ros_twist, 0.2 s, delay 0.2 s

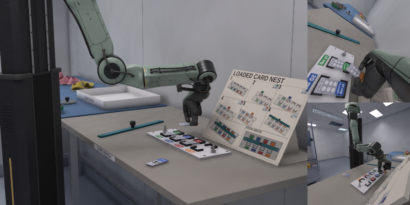R 396 339 900, 0 2 -100, -58 81 2, 16, tips 22 31 129, 24 79 130, 8 54 78, -14 50 69. Base. Camera 976 -1319 1326, -40 90 -19, 91 41 -1

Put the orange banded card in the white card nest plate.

twist: {linear: {x: 0.150, y: -0.222, z: 0.000}, angular: {x: 0.00, y: -0.01, z: 0.59}}
gripper: {position: 0.013}
thumb: {thumb_x: 0.000, thumb_y: 0.000, thumb_z: 0.000}
index: {index_x: 0.000, index_y: 0.000, index_z: 0.000}
middle: {middle_x: 0.000, middle_y: 0.000, middle_z: 0.000}
ring: {ring_x: 0.000, ring_y: 0.000, ring_z: 0.000}
cmd_vel: {linear: {x: 0.000, y: 0.000}, angular: {z: 0.00}}
